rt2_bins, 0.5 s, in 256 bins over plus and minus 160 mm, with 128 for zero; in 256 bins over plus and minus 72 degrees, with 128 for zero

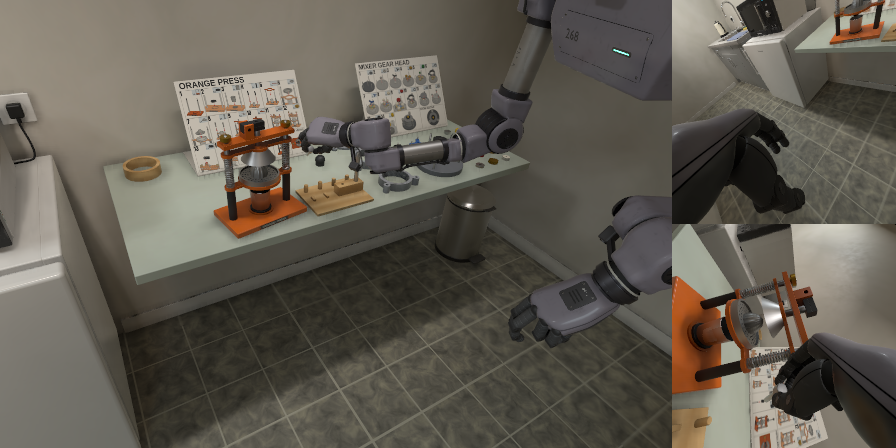R 499 -402 968, 16 -70 -70, 91 -17 37, 9, tips 14 35 124, 21 59 126, 5 59 125, -12 43 55, -28 40 51. L 200 256 947, -14 -15 -98, -99 10 12, 59, tips 15 -9 124, 24 -84 125, 5 -84 126, -11 -40 66, -27 -37 60. Base. Camera 654 650 1479, -18 -79 -58, -98 18 6

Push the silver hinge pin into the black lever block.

0 172 188 162 89 131 147 255 128 128 128 128 128 128 128 128 128 128 128 128 128 128 128 128 128 128 128 128 128 97 128 128 128 128 128 128 128 128 128 128 128 128 128 128 128 128 128 128
